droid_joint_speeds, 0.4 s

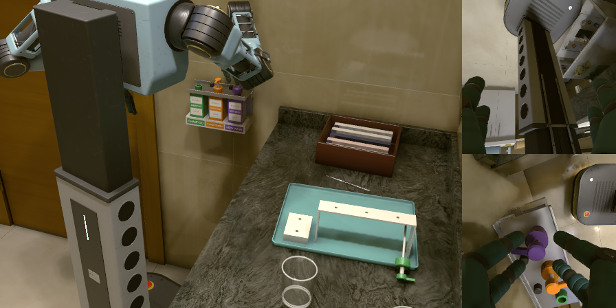R joints 50 -1 -46 74 35 -109 -132, 506 -8 987, 0 0 -100, -100 1 0, 30, tips 19 -23 131, 19 23 131, -19 23 131, -19 -24 131. L joints -41 40 10 137 -112 105 -31, 156 229 924, -41 -39 -82, 54 -83 13, 112, tips 19 66 131, 19 -66 131, -19 -66 131, -19 66 131. Torso joints 803. Base. Camera -816 -959 1644, 69 51 -51, 60 -80 1

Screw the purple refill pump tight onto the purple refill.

[-0.05, 0.01, -0.06, -0.10, 0.00, 0.17, -0.15, 0.76, -0.002, -0.001, 0.000, 0.000, 0.000, 0.000, 0.000, 0.000, 0.000, 0.000, 0.000, 0.000, 0.00, 0.00, 0.00, 0.00, 0.00, 0.00, 0.00, 0.00, 0.000, 0.000, 0.000, 0.000, 0.000, 0.000, 0.000, 0.000, 0.000, 0.000, 0.000, 0.000, 0.000, 0.000, 0.000, 0.000]
